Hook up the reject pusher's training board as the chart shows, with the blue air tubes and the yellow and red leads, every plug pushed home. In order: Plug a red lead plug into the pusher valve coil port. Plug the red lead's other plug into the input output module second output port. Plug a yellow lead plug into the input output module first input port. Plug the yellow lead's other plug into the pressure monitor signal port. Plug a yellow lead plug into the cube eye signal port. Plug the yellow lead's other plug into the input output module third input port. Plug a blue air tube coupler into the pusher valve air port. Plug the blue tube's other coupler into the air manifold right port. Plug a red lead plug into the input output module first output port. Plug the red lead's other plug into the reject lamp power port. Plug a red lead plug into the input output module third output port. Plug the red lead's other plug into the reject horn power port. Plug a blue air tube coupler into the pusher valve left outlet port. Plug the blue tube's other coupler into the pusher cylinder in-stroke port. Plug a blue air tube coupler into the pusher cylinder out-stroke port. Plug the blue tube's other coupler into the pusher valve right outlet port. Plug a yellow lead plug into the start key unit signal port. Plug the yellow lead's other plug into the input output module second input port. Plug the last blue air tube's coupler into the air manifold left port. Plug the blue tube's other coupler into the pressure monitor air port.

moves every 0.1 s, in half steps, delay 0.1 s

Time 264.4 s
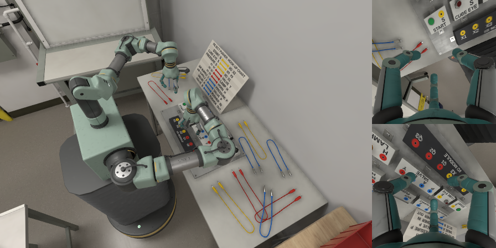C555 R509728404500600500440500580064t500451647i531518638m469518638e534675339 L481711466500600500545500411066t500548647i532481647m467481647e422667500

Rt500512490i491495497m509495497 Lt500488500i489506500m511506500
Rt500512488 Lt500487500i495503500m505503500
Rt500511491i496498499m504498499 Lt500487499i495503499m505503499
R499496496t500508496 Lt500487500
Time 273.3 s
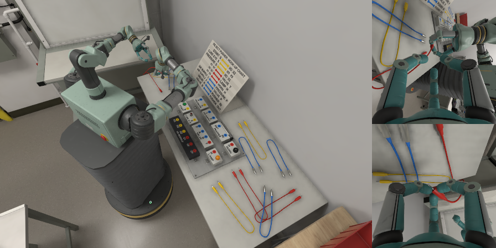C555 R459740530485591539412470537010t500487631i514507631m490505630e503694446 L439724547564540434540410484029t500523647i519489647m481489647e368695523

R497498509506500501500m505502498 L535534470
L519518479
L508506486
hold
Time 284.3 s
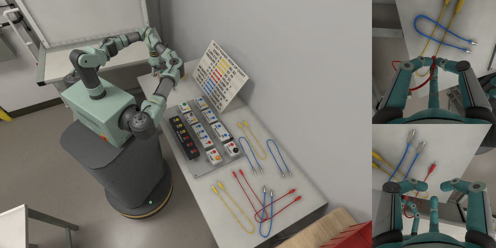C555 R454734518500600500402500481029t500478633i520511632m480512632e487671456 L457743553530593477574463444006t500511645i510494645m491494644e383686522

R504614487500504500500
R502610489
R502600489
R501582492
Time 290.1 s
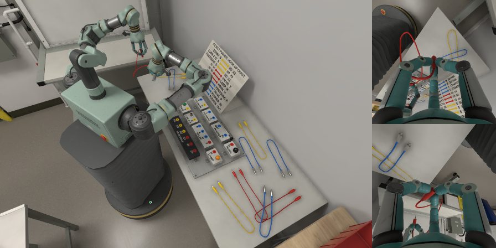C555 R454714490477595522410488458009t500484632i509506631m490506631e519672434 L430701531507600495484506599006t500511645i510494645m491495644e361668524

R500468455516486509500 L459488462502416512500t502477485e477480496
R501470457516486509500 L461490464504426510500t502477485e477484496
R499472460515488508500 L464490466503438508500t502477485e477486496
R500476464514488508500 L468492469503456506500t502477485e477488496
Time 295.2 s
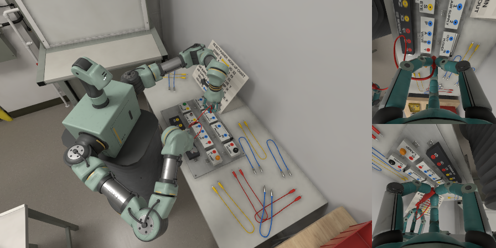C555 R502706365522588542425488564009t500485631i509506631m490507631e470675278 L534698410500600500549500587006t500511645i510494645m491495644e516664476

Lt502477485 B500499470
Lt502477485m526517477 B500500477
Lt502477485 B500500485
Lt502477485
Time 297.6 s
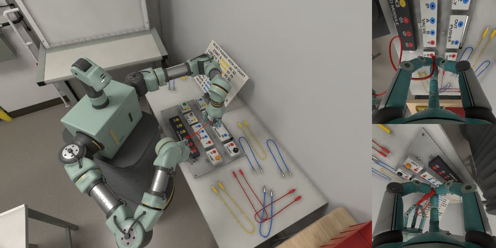C555 R499712355525588540431488571009t500485631i509506631m490507631e457680270 L535711397500600500557500582006t500511645i510494645m491495644e525672464

R492558489 L494618487t502477485
R493540493500502498500 L494592491t502477485
R495522497 L495568495t502477485
R498508498 L495542497t502477485
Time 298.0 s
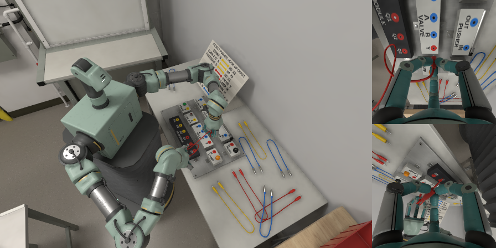C555 R498723354526588540431488572009t500485631i509506631m490507631e455687269 L535731395499600500558500582006t500511645i510494645m491495644e525685463

L498522498t502477485
Lt502477485
Lt502477485
Lt502477485
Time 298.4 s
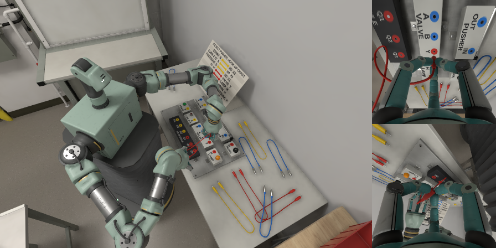C555 R498724353526588539432488572009t500485631i509506631m490507631e454688268 L535737394500600500558500582006t500511645i510494645m491495644e525689463

Lt502477485
Lt502477485
Lt502477485
L496500501502500500500t502477485
L496508499504500499500t502477485
L496518499506500499500t502477485m526517478
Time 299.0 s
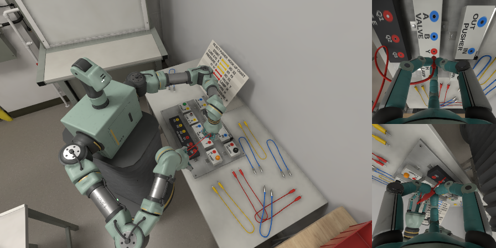C555 R498724353526588539432488572009t500485631i509506631m490507631e454688268 L535737394500600500558500582006t500511645i510494645m491495644e525689463

L497524496506500499500t502477485
L497526496t502477485
L498522498t502477485
L498516498502500500500t502477485
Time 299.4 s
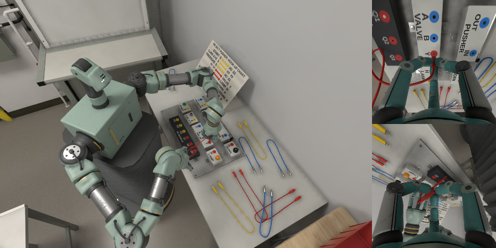C555 R498724353526588539432488572009t500485631i509506631m490507631e454688268 L535741394500600503558498582006t500511645i510494645m491495644e525690462

L500510498t502477485
L499508496t502477485
L499508496t502477485
L498506498t502477485
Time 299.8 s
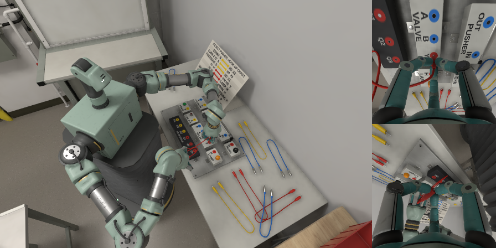C555 R498724353526588539432488572009t500485631i509506631m490507631e454688268 L535744394500600504558497582006t500511645i510494645m491495644e525692461

L496508501t502477485
Lt502477485
L496506501t502477485
Lt502477485
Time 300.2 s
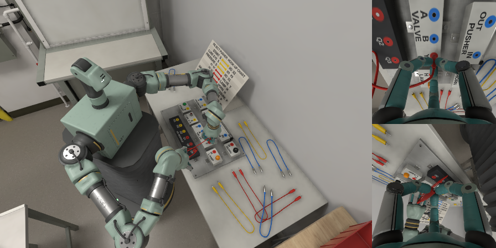C555 R498724353526588539432488572009t500485631i509506631m490507631e454688268 L535745394500600504558497582006t500511645i510494645m491495644e525692461

Lt502477485
Lt502477485
Lt502477485
Lt502477485
L498506500t502477485
L498512500t502477485
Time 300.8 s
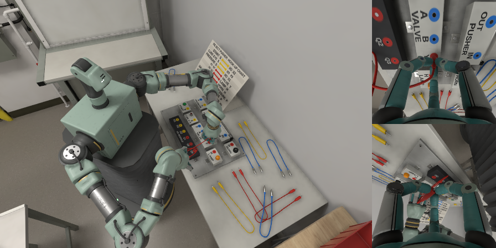C555 R498724353526588539432488572009t500485631i509506631m490507631e454688268 L535745394500600504558497582006t500511645i510494645m491495644e525692461

L498516500t502477485
L496522501t502477485
L496526501t502477485
L498528500t502477485
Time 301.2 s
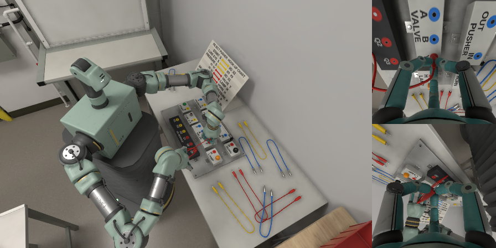C555 R498724353526588539432488572009t500485631i509506631m490507631e454688268 L535746394501600504557497582006t500511645i510495644m491495644e525693461

L498528500i471517476m528516477
hold
hold
L496508501
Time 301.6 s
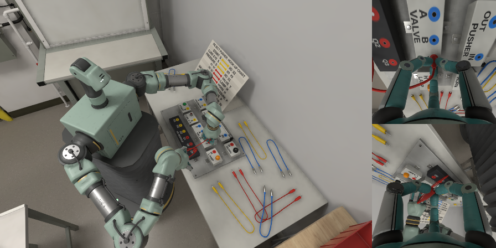C555 R498724353526588539432488572009t500485631i509506631m490507631e454688268 L535747394501600503557497582006t500511645i510495644m492495644e525694461

L496500501t500481489i477513483m521513484
L496498501t500493497i491505496m508505496
Lt500501500i501500500m499500500
Lt500502500i501499500m499499500
Lt500503499i502499499m498499499
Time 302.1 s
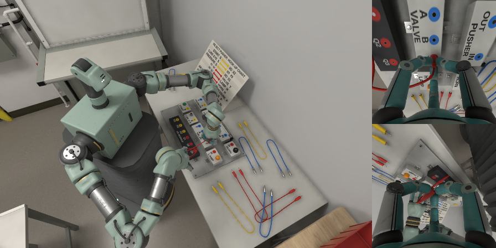C555 R499724353526588539432488572009t500485631i509506631m490507631e454688268 L535747394500600504558497582008t500513645i511495645m491494644e525693461

L498498500t500503500i503498500m497498500
Lt500507501i506496501m493496502
Lm493496502
Li504497501
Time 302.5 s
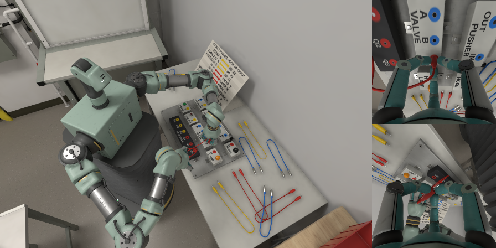C555 R498724353526588539432488572009t500485631i509506631m490507631e454688268 L535747394500600504558497582017t500518645i515492645m487492644e525694461

Lm497498501
Lm498499501
Li501499501
L498494498
L498480498t500501500
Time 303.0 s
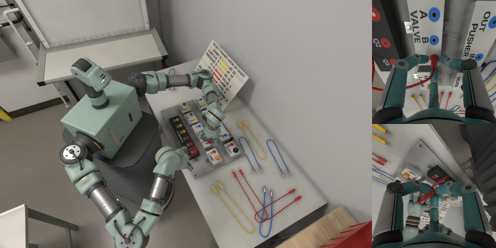C555 R498724353526588539432488572009t500485631i509506631m490507631e454688268 L535747394500600504558497582028t500522646i519489646m481489647e525694461

L498462498
L498434498
L496408499
L495378495
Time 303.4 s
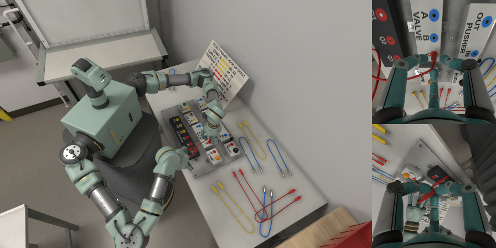C555 R498724353526588539432488572009t500485631i509506631m490507631e454688268 L535741394500600504558497582029t500523646i519489647m481489647e525691461

L492360487499500504500
L485360470495494519500
L475372451490488538500
L469396438485480555500
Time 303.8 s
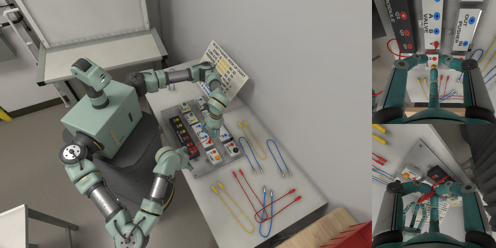C555 R498724353526588539432488572009t500485631i509506631m490507631e454688268 L534719391495600502556501583029t500523646i519489647m481489647e527678459

R498498498 L468416430483478568500
L468434428484476574500
L466448429485476580500
L461458426487476581500
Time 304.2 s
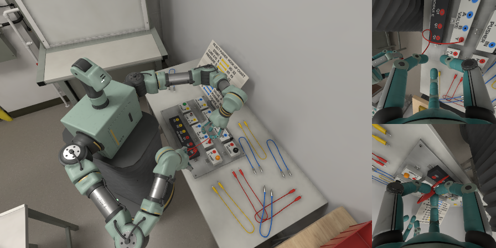C555 R498724353526588539432488572009t500485631i509506631m490507631e454688268 L528705379459591491540527588029t500523646i519489647m481489647e529675449

L458470422489478581500e503570422
L453486417493480578500e496590417
L449504413494484570500
L446534422496488549500
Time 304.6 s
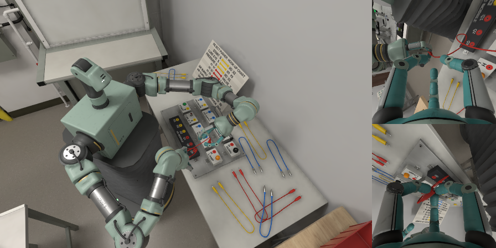C555 R498724353526588539432488572009t500485631i509506631m490507631e454688268 L520700366425562479512544589029t500523646i519489647m481489647e530685437

L449560438496494527500
L463570462
L479564483
L491542495
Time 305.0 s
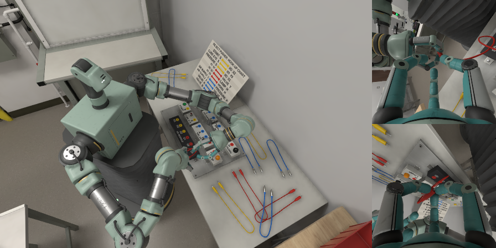C555 R498724353526588539432488572009t500485631i509506631m490507631e454688268 L513709356416548475501546589029t500523646i519489647m481489647e527701428

L496524501500500500500
hold
hold
hold
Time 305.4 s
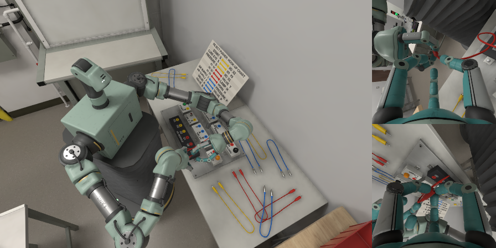C555 R498724353526588539432488572009t500485631i509506631m490507631e454688268 L512713355416548475501547589029t500523646i519489647m481489647e526704428

hold
hold
hold
L496498503
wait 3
L494508515511468516500
L491518528524436534500
L489520528549424547500
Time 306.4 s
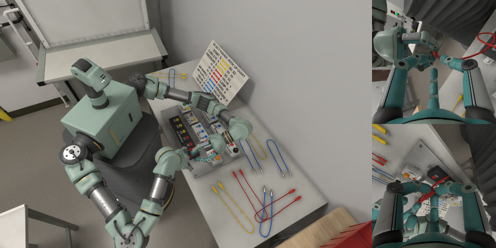C555 R498724353526588539432488572009t500485631i509506631m490507631e454688268 L512713356416548473498546589029t500523646i519489647m481489647e526705429

L484512515565436548500
L479506497555462535500
L473510486e485528486
L473510482505498503500
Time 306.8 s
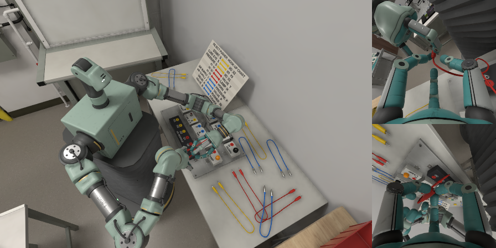C555 R498724353526588539432488572009t500485631i509506631m490507631e454688268 L510716359419538455456512589029t500523646i519489647m481489647e519720438

L473510486484508491500
L478506490459520476500
L483504493439528466500
L485504494430532461500
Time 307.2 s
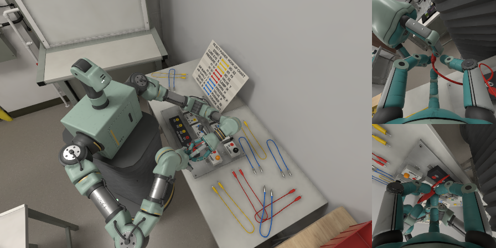C555 R498724353526588539432488572009t500485631i509506631m490507631e454688268 L506718356420539455458517589029t500523646i519489647m481489647e518724436

L487504494437530464500
L487502494457522475500
L487502494t500497501i496502500m504502500
Lt500489501i490505500m509505500
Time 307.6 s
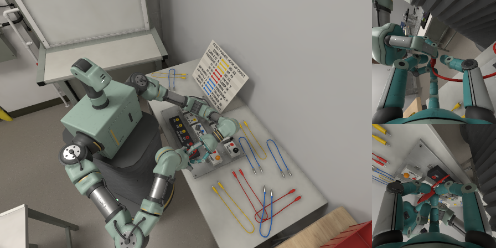C555 R498724353526588539432488572009t500485631i509506631m490507631e454688268 L504719355420538455480554582029t500523646i519489647m481489647e517724437

Lt500493500i495503499m505503499
Rt500507496i499495498 Lt500492496i489507494m511506495
Lt500496500i497502500m503502500
Lt500492497i490506495m509505496
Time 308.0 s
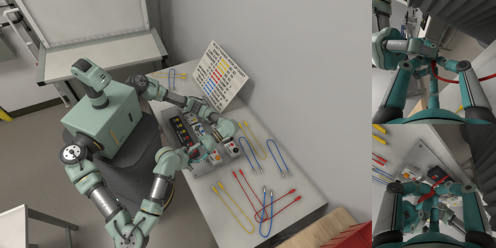C555 R498724353526588539432488572009t500485631i509506631m490507631e454688268 L503720354419539455483557580011t500513646i512493646m488493645e517725436

Rt500508495 Lt500484492i480511487m519511487
Lt500479486i472516478m527515479
Lt500481488i475514480m524514481
Lt500482489i475514481m523513482
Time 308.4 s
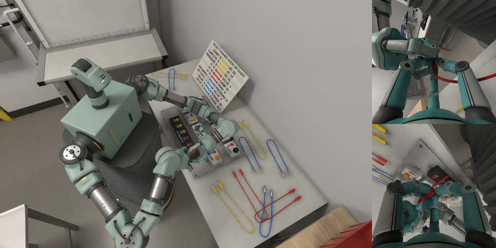C555 R498724353526588539432488572009t500484632i509506631m490507631e454688268 L503720354419539455483557580007t500510645i511494646m490494645e517725436

Lm524513482
Lt500481488i473515479m525514480
hold
Lt500480487i472515478m526515479
hold
Rt500504497i500497499m500497499
Rt500501500i499500500m501500500
Rt500499500i501501500m499501500 Li472516477m527515478
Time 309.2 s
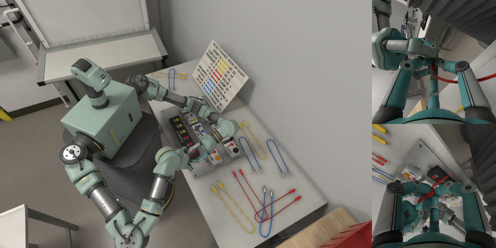C555 R498724353526588539432488572010t500484632i509506631m490507631e454688268 L503720354419539455483557580006t500510645i510494645m490494645e517725436

Rt500497500i503501500m497501500
Rt500496499i504502500m496501500
Rt500494500i509504501m492503501
Rt500496500i508504501
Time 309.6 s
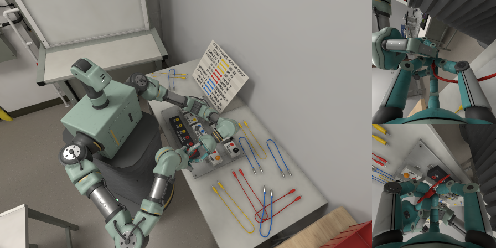C555 R498724353526588539432488572017t500480632i512508631m487508631e454688268 L504720354419539455483557580006t500510645i510494645m490495645e517725436

Rt500499501
Rm496502501
hold
R494500499 L501494504t500479487i471516477m528514478
R485504494 L510490509
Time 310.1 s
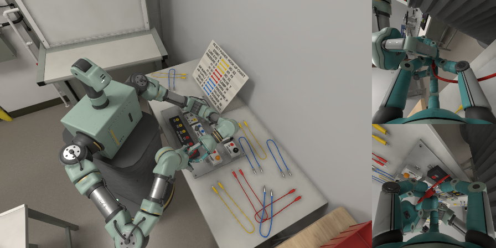C555 R498724353526588539432488572028t500478633i519511632m481511632e454688268 L504720354419539455483557580006t500510645i510494645m490495645e517725436

R471508485 L523484518
R456514471 L539476528500500498500
R450508454498500502500 L546470541496504487500
R450498431493500505500 L544466553491510469500
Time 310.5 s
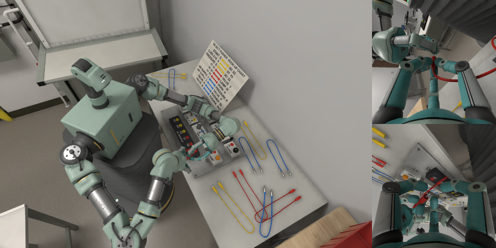C555 R495725351526588539432488572029t500478633i519511632m480512633e451689266 L507718357419539455483557580006t500510645i510494645m490494645e519722438

R455484416489498508500 L530468560487520449500
R462472407483496509500 L517474562487528433500
R470466406481496509500 L504480558485536425500
R476462407482496511500 L495486556487544423500i472516478m526516479e519424539
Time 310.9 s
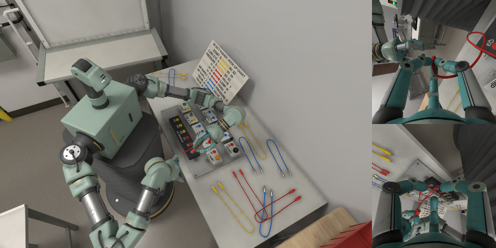C555 R487724338523591535432490572029t500478633i519511632m480512633e441686258 L514714366427554459504564577006t500510645i510494645m490494645e523711445

R480460408482496513500 L491490552491548422500
R483458410480496514500 L488496551495552424500
R485456411480496512500 L484502549500556427500
R487456411478496512500 L482506548502560431500
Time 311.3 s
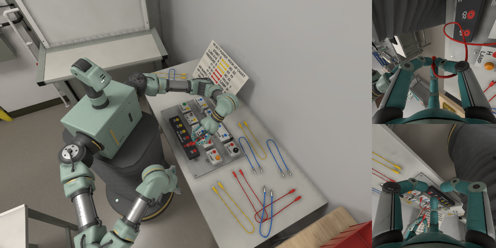C555 R484718322516595526430493571029t500478633i519511632m480512633e432676253 L513713375448580471550556566006t500510645i510494645m490495645e526698452

R489456411478496514500 L477512546507562434500
R489454411478494514500 L477520546512562437500
R490452408478496514500 L476536547517560442500
R490452408476496514500 L474552549518556448500
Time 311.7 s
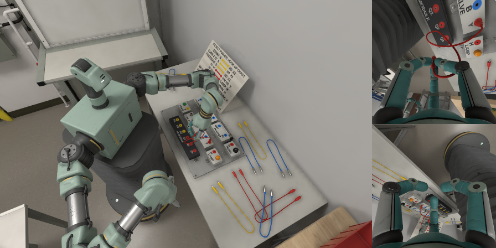C555 R482711307509599514429496570029t500478633i519511632m480512633e427667251 L511716383476596487586527542006t500510645i510494645m490495645e527687455

R492456418478496514500 L475570543516544461500
R496464438484496511500 L479582534510526476500
R498476462489498506500 L488582522
L494572511502504498500
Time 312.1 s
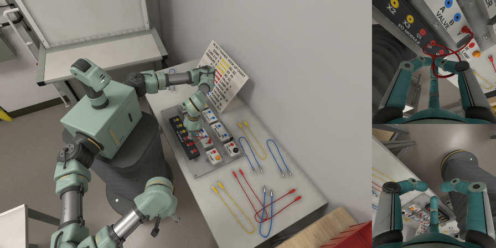C555 R480705292501600503427499569029t500478633i519511632m480512633e423658251 L508726390499600499598501518006t500510645i510494645m490495645e527684457

L497550505
L498528502
hold
L498502500
